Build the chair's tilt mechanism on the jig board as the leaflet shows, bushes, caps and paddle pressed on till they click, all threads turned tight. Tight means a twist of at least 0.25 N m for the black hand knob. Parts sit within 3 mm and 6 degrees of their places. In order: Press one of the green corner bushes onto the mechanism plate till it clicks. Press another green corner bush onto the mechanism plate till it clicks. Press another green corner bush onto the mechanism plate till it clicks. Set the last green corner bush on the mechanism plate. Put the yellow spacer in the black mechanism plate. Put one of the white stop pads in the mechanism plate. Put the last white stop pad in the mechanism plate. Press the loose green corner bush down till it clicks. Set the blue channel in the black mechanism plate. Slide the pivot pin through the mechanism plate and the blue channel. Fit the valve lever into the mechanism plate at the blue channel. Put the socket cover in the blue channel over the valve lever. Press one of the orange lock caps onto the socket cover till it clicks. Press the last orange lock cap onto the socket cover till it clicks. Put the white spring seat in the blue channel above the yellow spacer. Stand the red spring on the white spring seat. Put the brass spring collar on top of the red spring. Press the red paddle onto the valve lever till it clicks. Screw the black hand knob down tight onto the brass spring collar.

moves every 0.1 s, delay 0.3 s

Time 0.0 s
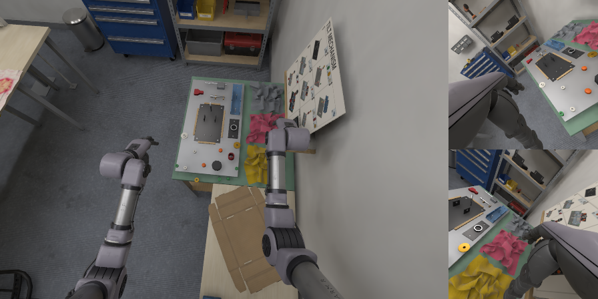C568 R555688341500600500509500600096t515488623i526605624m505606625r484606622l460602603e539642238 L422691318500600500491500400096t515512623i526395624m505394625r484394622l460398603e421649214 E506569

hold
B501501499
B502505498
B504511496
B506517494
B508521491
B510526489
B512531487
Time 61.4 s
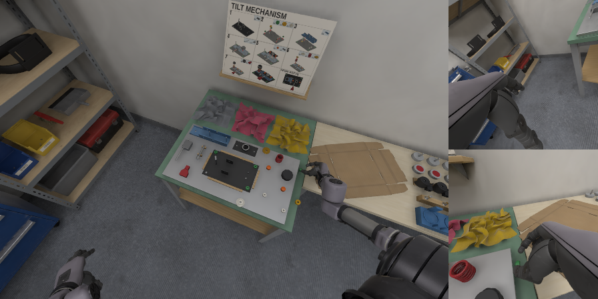C560 R596711343456580542579512561014t515526624i522566625m505544574r489540567l473537560e622629243 L386694242500600500558500419096t515512623i526395624m505394625r484394622l460398603e453652163 E464560

hold
R500500500
hold
hold
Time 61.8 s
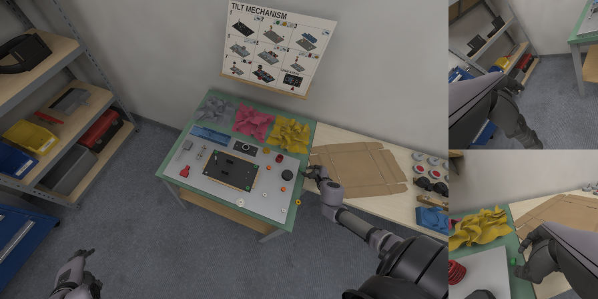C560 R598717343457578544581513557014t515526624i522566625m505544574r489540567l473537560e618632242 L386694242500600500558500419096t515512623i526395624m505394625r484394622l460398603e453652163 E464560

hold
R496506506
R492512511500501500500
R492513510500502500500
R496512505
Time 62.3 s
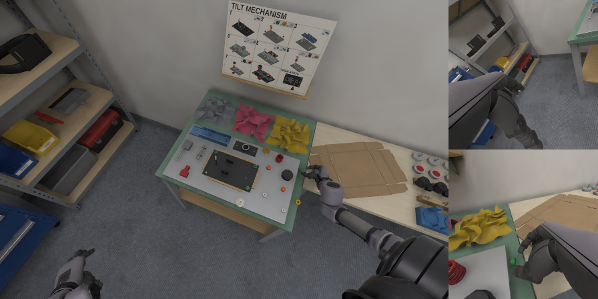C560 R598717343457579544581512557014t515526624i522566625m505544574r489540567l473537560e618632242 L386694242500600500558500419096t515512623i526395624m505394625r484394622l460398603e453652163 E464560

R498510501
hold
R498500501
hold
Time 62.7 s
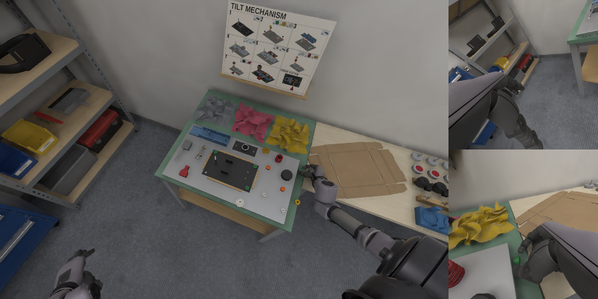C560 R596722346457579545582513556013t515527624i522566625m505544574r489540567l473537560e611637245 L386694242500600500558500419096t515512623i526395624m505394625r484394622l460398603e453652163 E464560

Rt501500500i500499500
Rt501504500i500496500
hold
Ri500496500
Rt501503500i500496500
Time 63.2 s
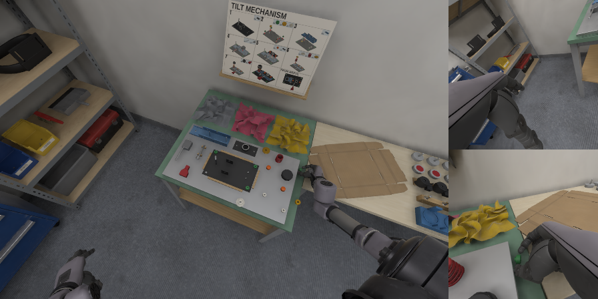C560 R596723346458579545582513556011t514529624i522566625m505544574r489540567l473537560e610638245 L386694242500600500558500419096t515512623i526395624m505394625r484394622l460398603e453652163 E464560

Ri499496500
Rt501500500i500497500
Rt501502499i500496498m500500499r500500499l500500499
R500498500t501506498i500494497m500500497r500500497l500500497
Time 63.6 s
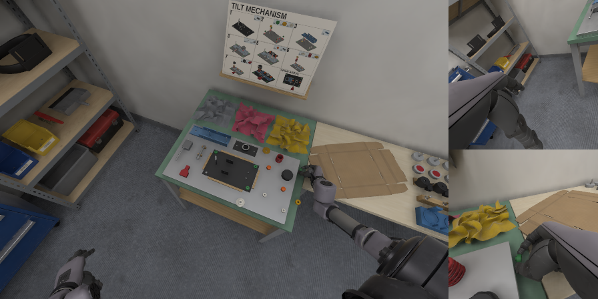C560 R596723346457579545582513556005t515532624i522561626m505544574r489540567l473537560e610638245 L386694242500600500558500419096t515512623i526395624m505394625r484394622l460398603e453652163 E464560

R499488501498497497500
R498478502495493494500m500500497r500500497
R497479504492488492500m500500497r500500497l500500498
R496486504491484489500m500500497r500500497l500500498
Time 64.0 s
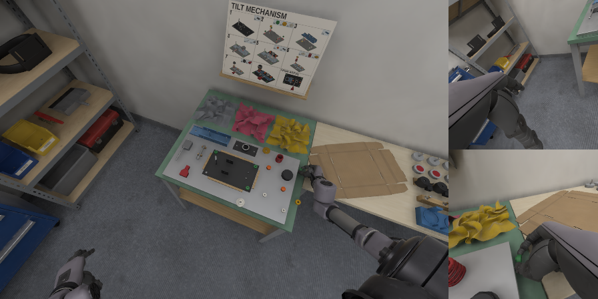C560 R595722346458579544582512556004t515533624i522560625m505544572r489540565l473537558e610638245 L386694242500600500558500419096t515512623i526395624m505394625r484394622l460398603e453652163 E464560

R495490504491482487500m500500497r500500497l500500498
R495494503492482487500m500500497r500500497l500500498
R494495504493482486500
R494496504494482486500m500500497r500501498l500501498
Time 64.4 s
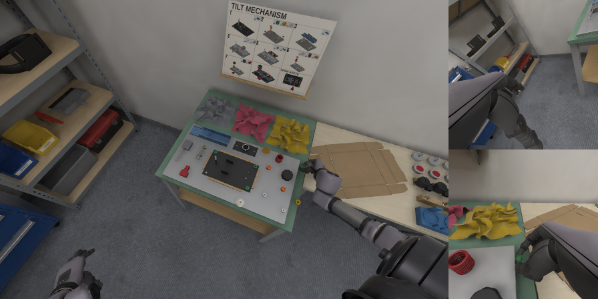C560 R594714347463589527571509570003t514533623i522560625m505544569r489540561l473537556e617633247 L386694242500600500558500419096t515512623i526395624m505394625r484394622l460398603e453652163 E464560

R494497504495483486500
R495499503495482484500
R494499502497482484500m500501499r500501499l500501499
R493499502498482484500
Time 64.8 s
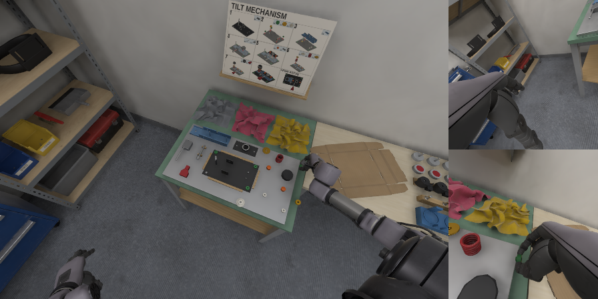C560 R592713348477597509551504586003t514533623i522560625m505544565r488541558l473538553e617632251 L386694242500600500558500419096t515512623i526395624m505394625r484394622l460398603e453652163 E464560

R494500502499483485500
R494501502500483485500
R494501501501483485500
R494501501502482485500
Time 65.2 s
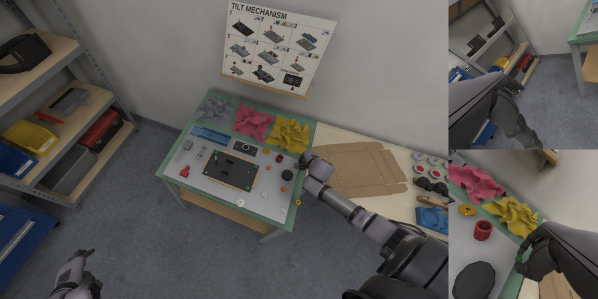C560 R591712349499600502527498596004t514533623i522560625m505545564r488542557l473539552e614634253 L386694242500600500558500419096t515512623i526395624m505394625r484394622l460398603e453652163 E464560

R494502501504482485500
R494502501505482485500
R494502499506482485500
R495502499507483486500
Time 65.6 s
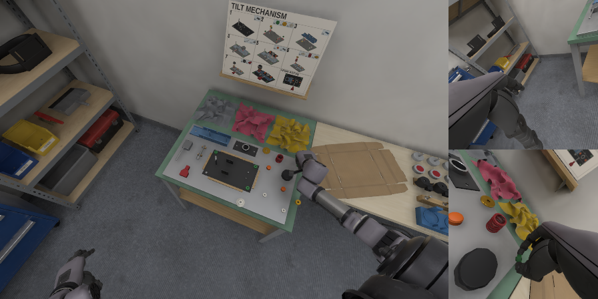C560 R589713349521598506500493600004t514533623i522560625m505545564r488542557l472539552e609638251 L386694242500600500558500419096t515512623i526395624m505394625r484394622l460398603e453652163 E464560

R496502500507483487500
R496502500508483487500
R496502500510483488500
R496503499510483489500
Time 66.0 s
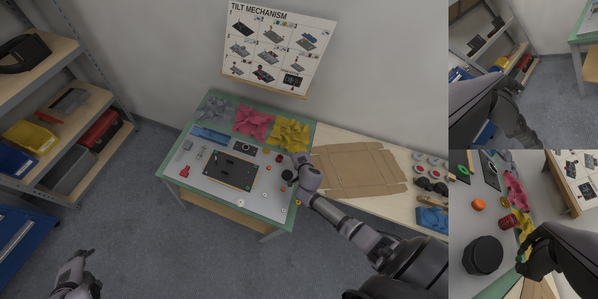C560 R587713350538589523472487595004t514533623i522560625m505545564r488542557l472539552e606641248 L386694242500600500558500419096t515512623i526395624m505394625r484394622l460398603e453652163 E464560

R497503499508486492500
R498503500506489495500
R498502500506490495500
R499502500506491495500
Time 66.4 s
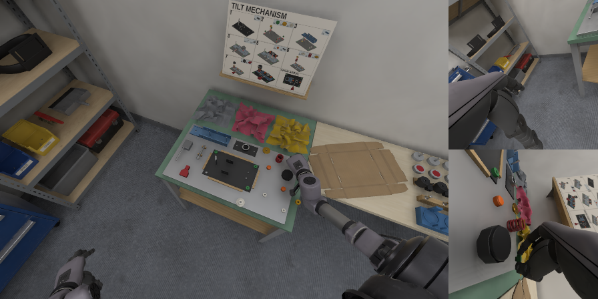C560 R586714351545577545446483583004t514533623i522560625m505545564r488542557l472539552e607640246 L386694242500600500558500419096t515512623i526395624m505394625r484394622l460398603e453652163 E464560

R499503500506492496500
R499503500505492496500
R498503500505492497500
R498504500505492497500
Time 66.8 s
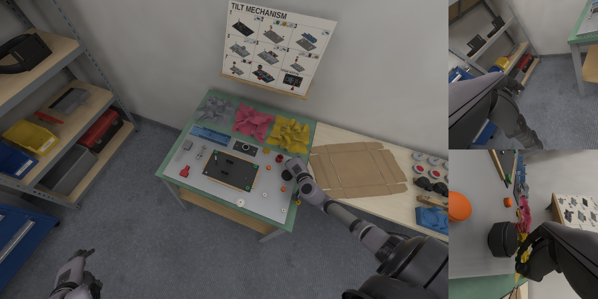C560 R585715351544569558434480573004t514533623i522560625m505545564r488542557l472539552e610638248 L386694242500600500558500419096t515512623i526395624m505394625r484394622l460398603e453652163 E464560

R500505500503495498500
R500505500
R499504500
R499503500
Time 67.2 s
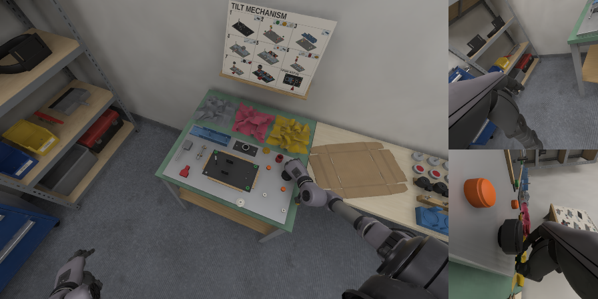C560 R584716351540562568426479563004t514533623i522560625m505545564r488542557l472539552e611637251 L386694242500600500558500419096t515512623i526395624m505394625r484394622l460398603e453652163 E464560

hold
hold
hold
Rt501503500i500498500
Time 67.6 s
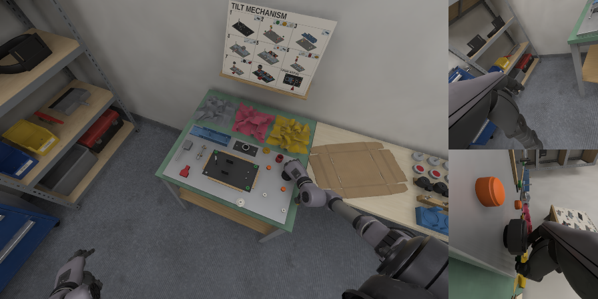C560 R584718351540562568425479563004t514533623i522560625m505545564r488542557l472539552e610637252 L386694242500600500558500419096t515512623i526395624m505394625r484394622l460398603e453652163 E464560

Rt499500500i500499500
Rt500499500i500501500
hold
Rt500499500i500501500
Rt500499500i500501500
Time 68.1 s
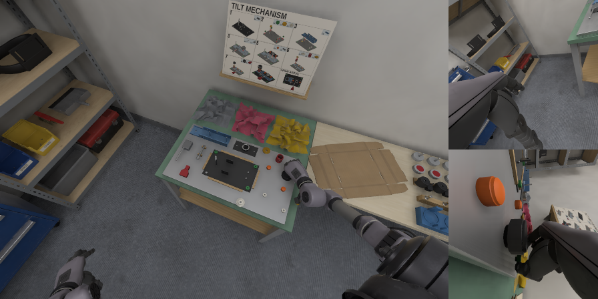C560 R584718351540562568425479563005t514532624i522561625m505545564r488542557l472539552e610637252 L386694242500600500558500419096t515512623i526395624m505394625r484394622l460398603e453652163 E464560

Rt500496500i500504500
Rt500496500
Rt501495500i501504500m500499505r500499504l500499503
Ri500503500m500500506r500499505l500499505
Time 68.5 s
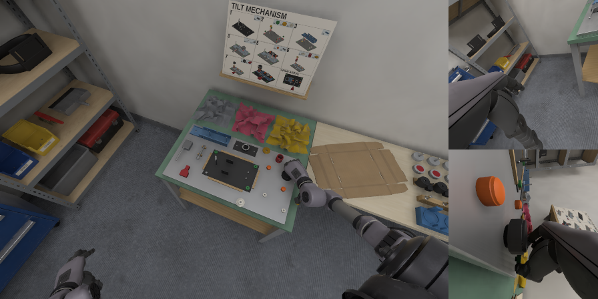C560 R584718351540562568425479563007t514531624i522562625m505545564r488542557l472539552e610637252 L386694242500600500558500419096t515512623i526395624m505394625r484394622l460398603e453652163 E464560

Rt501497501i500503501m500500506r500499506l500499505
Rm500500506r500499505l500499504
Rr500499504
Rl500500502
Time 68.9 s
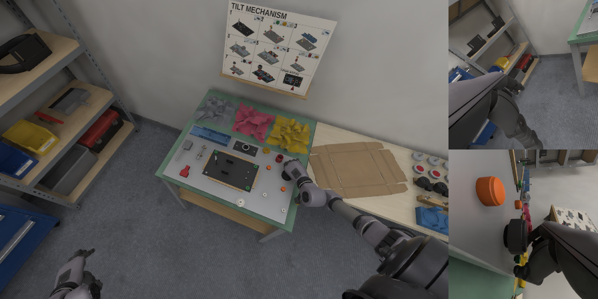C560 R584718351540562568425479563014t515526624i522567625m505544569r489541561l473538556e610637252 L386694242500600500558500419096t515512623i526395624m505394625r484394622l460398603e453652163 E464560

R500496499l500500501
R499488497
R498482496
R498479496
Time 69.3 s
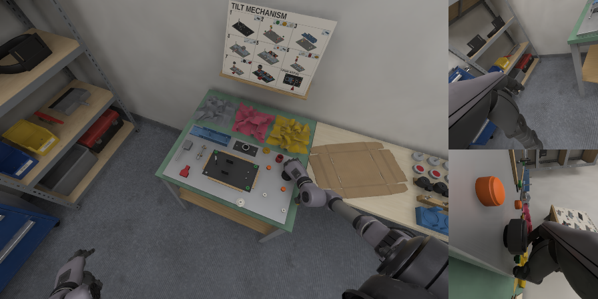C560 R584718351540562568425479563016t515525625i522568626m505544574r489540566l473538559e610637252 L386694242500600500558500419096t515512623i526395624m505394625r484394622l460398603e453652163 E464560

R498483497
hold
R500498500
hold
